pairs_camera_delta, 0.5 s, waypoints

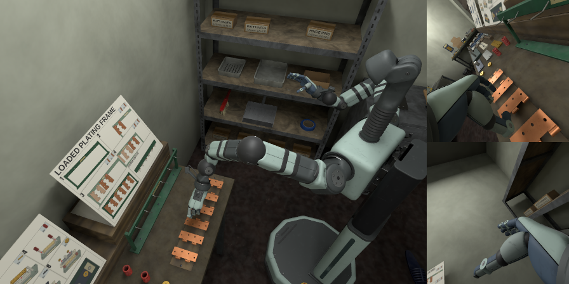R 392 -285 1323, -92 14 -36, -27 -90 34, 81, tips 13 -10 103, 18 89 104, 3 90 105, -11 90 102. L -78 279 1131, -5 66 75, 34 -70 63, 32, tips 13 -9 92, 13 -70 92, 5 -37 62, -9 -33 56. Base. Camera 1103, -1 -69 -73

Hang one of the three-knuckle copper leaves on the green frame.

R: position x=+0 y=+0 z=+0 rotation rx=+0.0 ry=-0.1 rz=+0.0 | L: position x=+6 y=+60 z=+33 rotation rx=-1.5 ry=-0.4 rz=-3.1 grip=+1 thumb thumb_x=+0 thumb_y=+0 thumb_z=+0 index index_x=+0 index_y=+0 index_z=+0 middle middle_x=+0 middle_y=+0 middle_z=+0 ring ring_x=+0 ring_y=+0 ring_z=+0 | base forward=+0 left=+0 turn_left=+0.0
